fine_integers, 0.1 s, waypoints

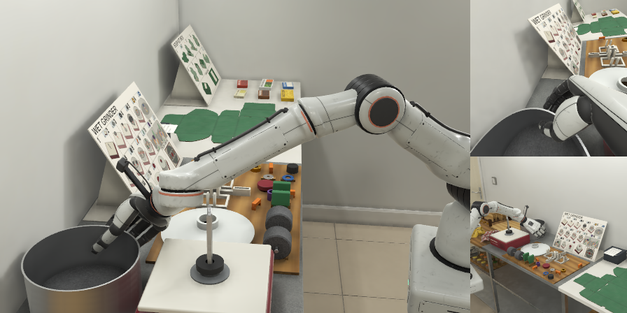R 862 290 853, 64 33 -69, 27 -94 -20, 30, tips 21 41 176, 30 92 178, 6 92 178, -18 93 173, -39 96 155. Base. Camera 266 1207 1541, 27 -87 -41, -95 -30 1
86200,29044,85346,-26376,-2516,-10450,2984,2109,4078,17643,2958,9161,17769,591,9222,17795,-1795,9317,17258,-3917,9590,15504,0,0,0

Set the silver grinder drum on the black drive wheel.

86159,29021,85405,-26385,-2506,-10439,2388,2109,4478,17643,2958,8861,17769,591,8822,17795,-1795,8917,17258,-3917,9190,15504,-10,78,0
